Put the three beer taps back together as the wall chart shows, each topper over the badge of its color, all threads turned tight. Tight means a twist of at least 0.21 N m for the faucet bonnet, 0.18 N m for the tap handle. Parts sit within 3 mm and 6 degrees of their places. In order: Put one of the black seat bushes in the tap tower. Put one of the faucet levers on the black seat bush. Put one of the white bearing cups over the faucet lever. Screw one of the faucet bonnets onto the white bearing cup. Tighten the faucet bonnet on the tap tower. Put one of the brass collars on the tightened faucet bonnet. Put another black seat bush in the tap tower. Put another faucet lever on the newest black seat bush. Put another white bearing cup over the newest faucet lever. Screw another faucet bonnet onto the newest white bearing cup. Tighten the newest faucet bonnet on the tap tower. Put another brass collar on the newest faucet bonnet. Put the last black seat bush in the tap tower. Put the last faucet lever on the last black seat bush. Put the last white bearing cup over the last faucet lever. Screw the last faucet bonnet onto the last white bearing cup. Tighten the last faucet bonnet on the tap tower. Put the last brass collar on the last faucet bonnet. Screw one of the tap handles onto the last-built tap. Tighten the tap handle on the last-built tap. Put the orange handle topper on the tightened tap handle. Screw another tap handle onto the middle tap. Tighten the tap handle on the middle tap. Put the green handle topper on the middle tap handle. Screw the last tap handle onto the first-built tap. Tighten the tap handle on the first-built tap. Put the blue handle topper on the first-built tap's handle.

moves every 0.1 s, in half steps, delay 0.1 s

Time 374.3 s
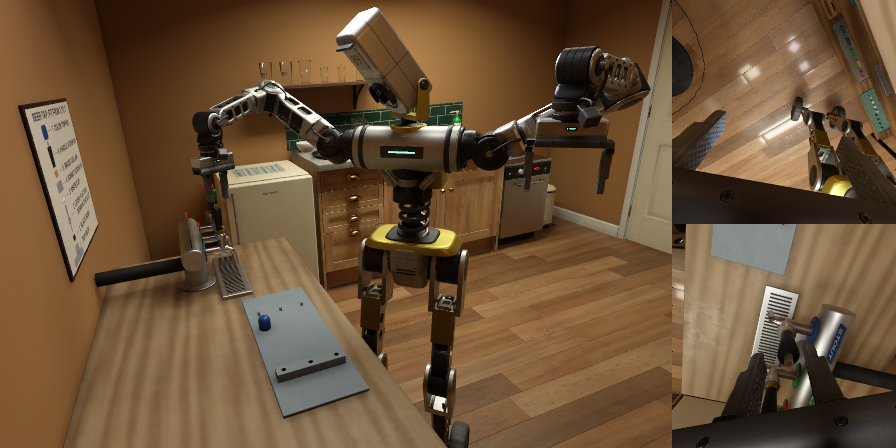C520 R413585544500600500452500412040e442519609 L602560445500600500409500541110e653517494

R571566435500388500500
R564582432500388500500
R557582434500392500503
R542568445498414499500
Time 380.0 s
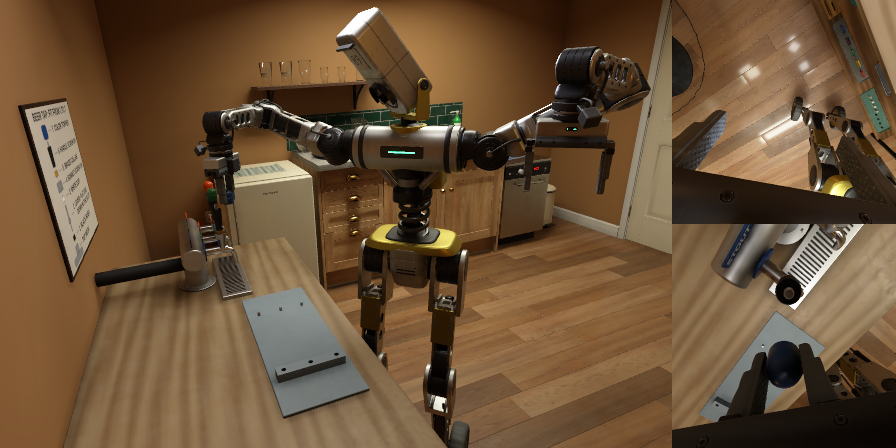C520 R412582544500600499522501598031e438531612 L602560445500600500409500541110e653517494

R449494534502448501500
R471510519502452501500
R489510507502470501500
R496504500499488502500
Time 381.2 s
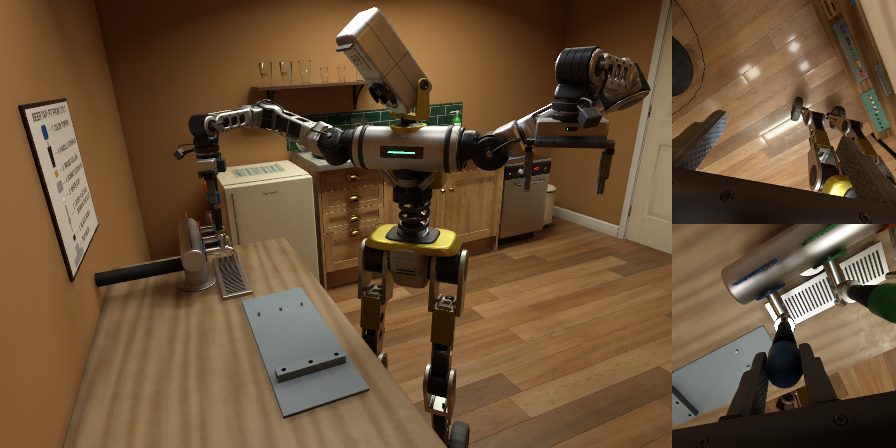C520 R405589549500600500489500599031e438533613 L602560445500600500409500541110e653517494

R500522500
R500512500
hold
hold
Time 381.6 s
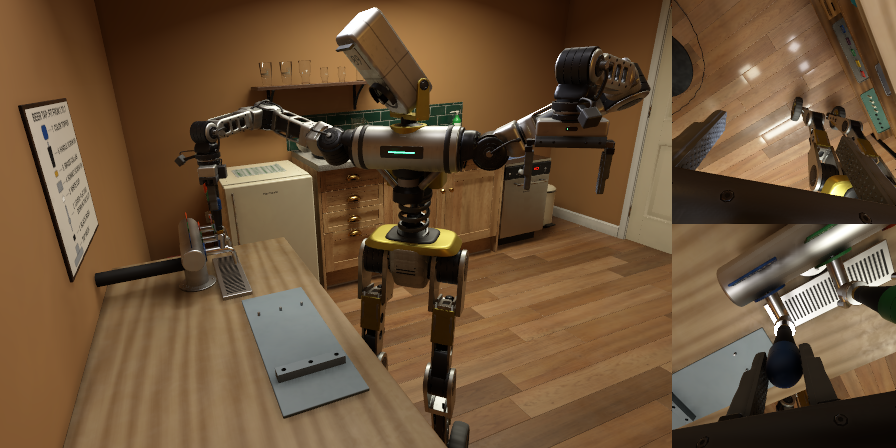C520 R405591549500600500489500599031e438533613 L602560445500600500409500541110e653517494

R500502500500500500511
hold
hold
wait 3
R500486500
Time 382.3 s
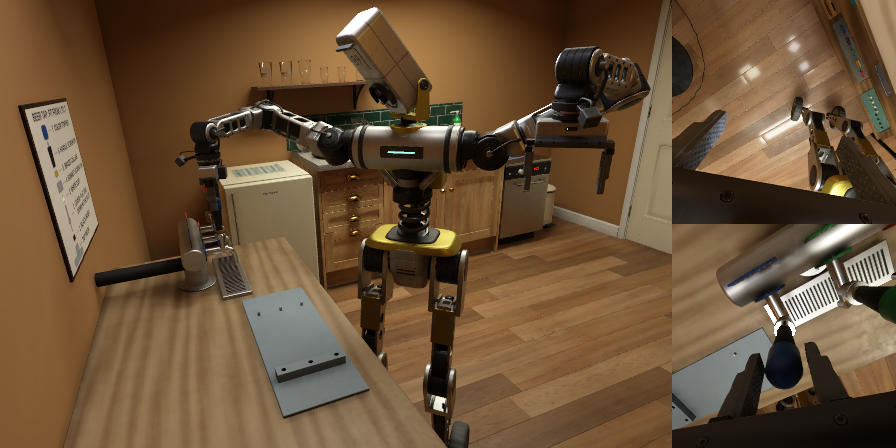C520 R405592549500600500489500599042e438533613 L602560445500600500409500541110e653517494

R500470500500500500504
R503446499e498504499
R511432493500500500520
R542452469
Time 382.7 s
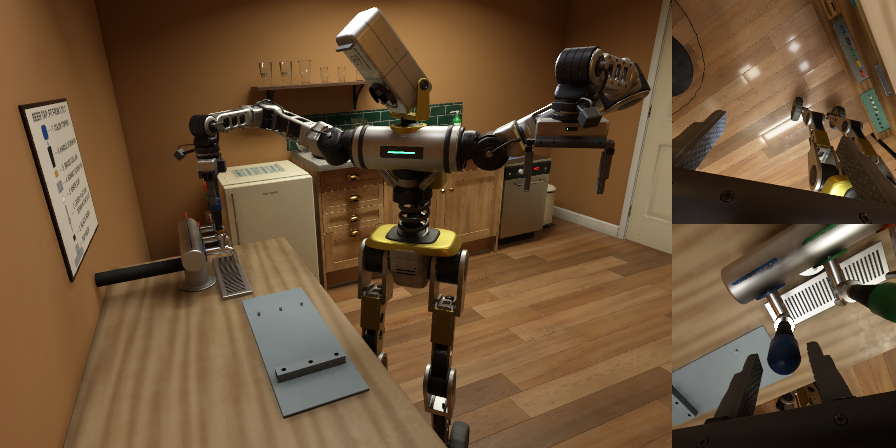C520 R405583549500600500489500599059e438533613 L602560445500600500409500541110e653517494

R569486440500500500514
R562516420
R540534410
R516538416
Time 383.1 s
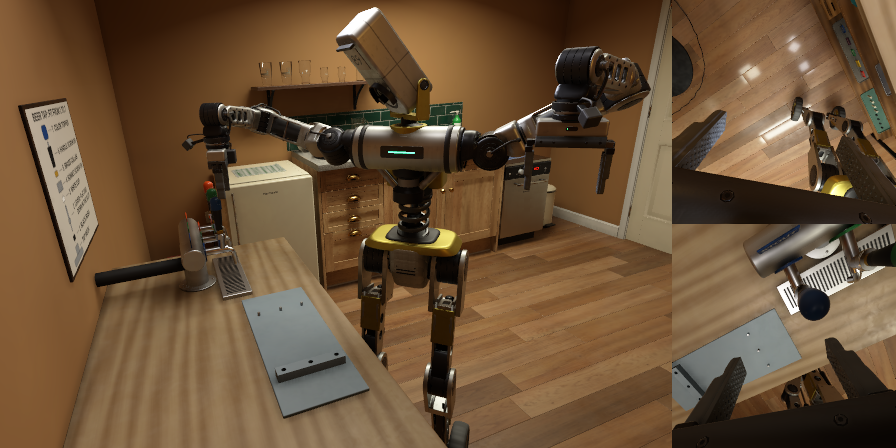C520 R416580538499600500488500599080e432538607 L602560445500600500409500541110e653517494

R497534427e455630402
R491526443e477588419
R491514460500500500500e490540447
R493508478e496510477
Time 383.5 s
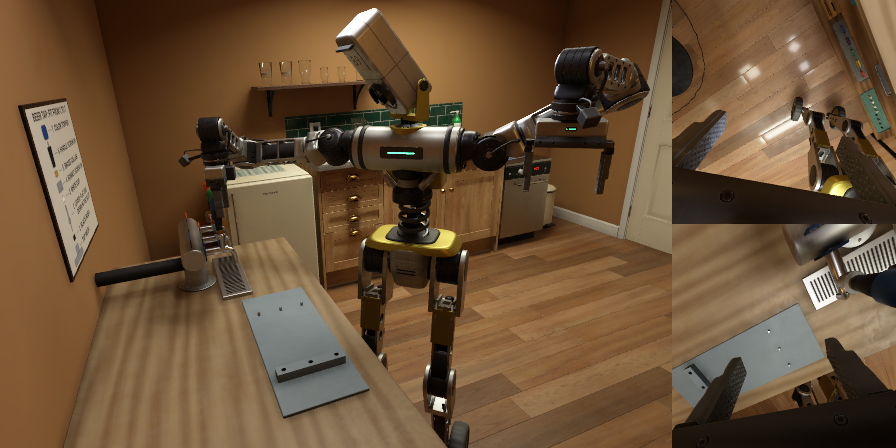C520 R417588521500600500489500599080e422563586 L602560445500600500409500541110e653517494

Re498500493
hold
hold
hold
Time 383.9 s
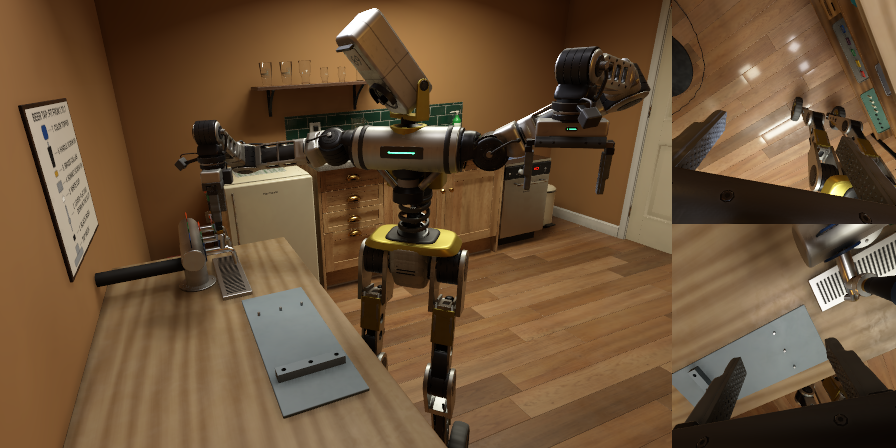C520 R416588519500600500489500599080e422563585 L602560445500600500409500541110e653517494

hold
hold
hold
hold
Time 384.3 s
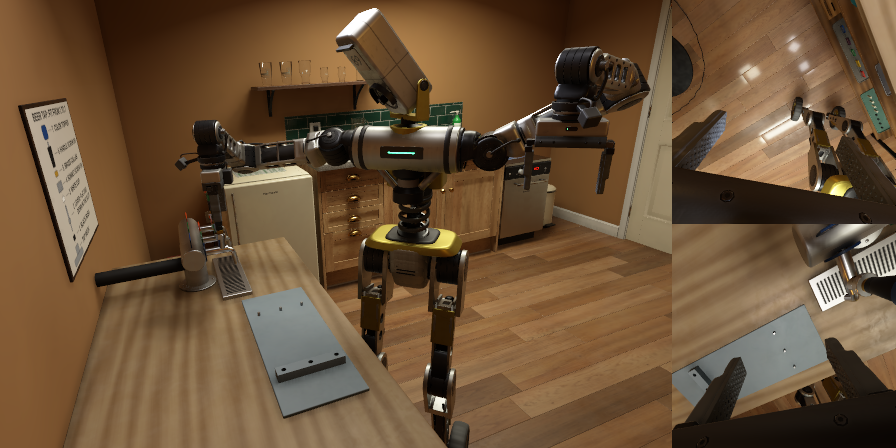C520 R416588519500600500489500599080e422563585 L602560445500600500409500541110e653517494

hold
hold
hold
hold
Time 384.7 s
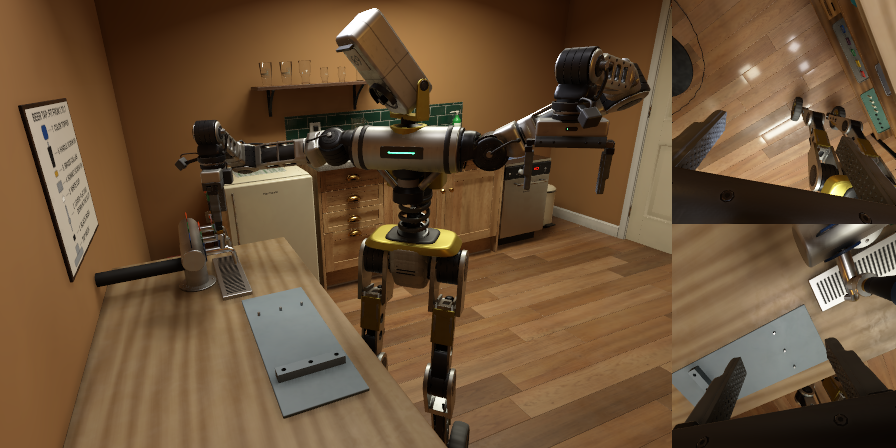C520 R416588519500600500489500599080e422563585 L602560445500600500409500541110e653517494

done
